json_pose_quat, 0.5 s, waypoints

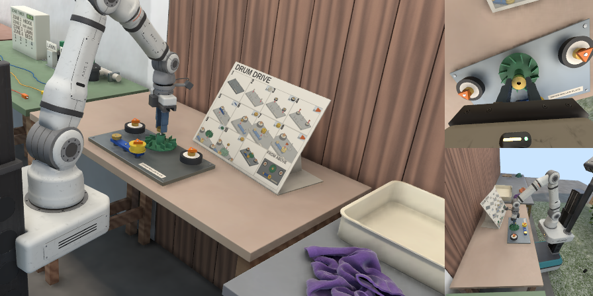R 504 15 77, 0 0 -100, -42 -91 0, 29. Camera -731 -1004 706, 78 49 -39, 56 -82 11
{"arm": {"position": [0.504, 0.015, 0.077], "rotation": [0.001, 0.976, -0.217, 0.001], "gripper": 0.029}}

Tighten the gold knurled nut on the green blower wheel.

{"arm": {"position": [0.504, 0.016, 0.070], "rotation": [0.002, 0.951, -0.310, 0.001], "gripper": 0.000}}
